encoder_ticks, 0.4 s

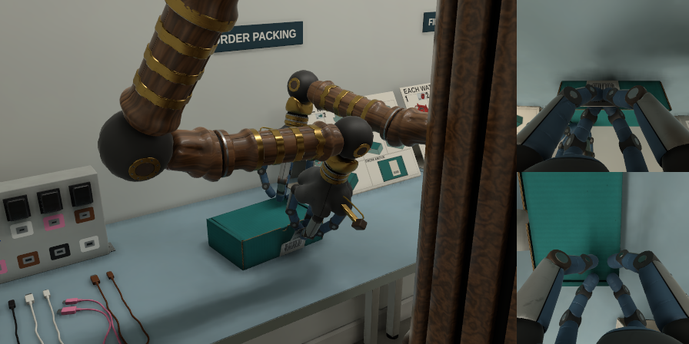R joints 0 13 -13 90 19 -99 56, 619 -61 97, -2 27 -96, 77 -61 -18, 27, tips 0 -24 179, 24 0 179, 0 23 178, -23 0 179. L joints 41 39 -129 113 1 -91 54, 435 -10 81, 48 4 -88, -68 64 -34, 3, tips 0 11 178, 11 0 179, 0 -11 178, -11 0 178. Torso joints 572. Base. Camera -405 577 590, 82 -46 -34, -50 -87 -4
2048,2197,1896,3067,2259,922,2686,27,0,-24,179,24,0,179,0,23,178,-23,0,179,2511,2496,586,3339,2063,1009,2665,3,0,11,178,11,0,179,0,-11,178,-11,0,178,572,0,0,2048

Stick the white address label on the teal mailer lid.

2049,2196,1897,3054,2262,931,2681,43,0,-24,179,24,0,179,-3,39,184,-31,7,183,2498,2475,519,3321,1966,989,2728,0,0,3,173,-2,0,171,0,1,172,0,0,172,571,0,0,2048
